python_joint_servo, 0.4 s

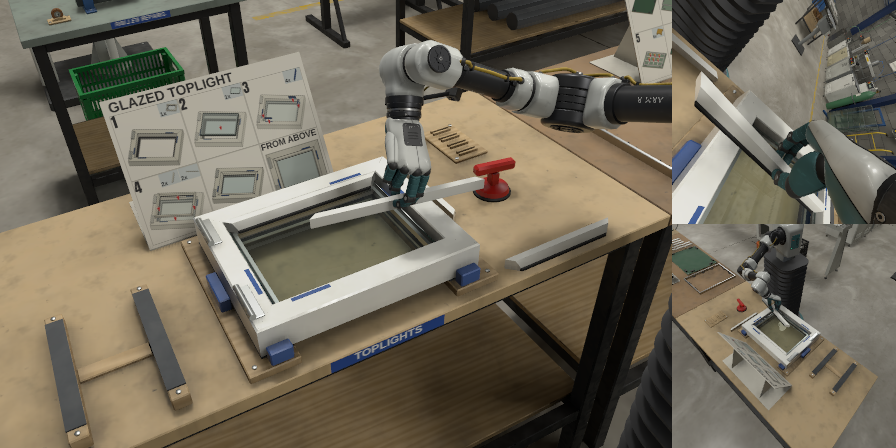R joints 27 63 92 95 -98 -86, 449 -467 1022, 30 -9 -95, 0 100 -10, 12, tips 16 32 124, 24 60 125, 7 59 125, -10 42 56, -22 42 51. Torso joints 361. Base. Camera 801 405 1697, -20 -76 -61, -95 30 -6
arm.servo_j([0.478, 1.100, 1.600, 1.660, -1.706, -1.496])
arm.gripper.move(0.012)
arm.move_thumb(0.016, 0.032, 0.124)
arm.move_index(0.024, 0.060, 0.125)
arm.move_middle(0.007, 0.059, 0.125)
arm.move_ring(-0.010, 0.042, 0.056)
arm.move_little(-0.022, 0.042, 0.051)
torso.move(0.361)
base.move(0.000, 0.000, 0.000)

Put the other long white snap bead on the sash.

arm.servo_j([0.466, 1.116, 1.606, 1.676, -1.691, -1.498])
arm.gripper.move(0.000)
arm.move_thumb(0.017, 0.046, 0.120)
arm.move_index(0.023, 0.054, 0.123)
arm.move_middle(0.006, 0.053, 0.122)
arm.move_ring(-0.010, 0.042, 0.057)
arm.move_little(-0.021, 0.042, 0.051)
base.move(0.034, 0.002, 0.139)
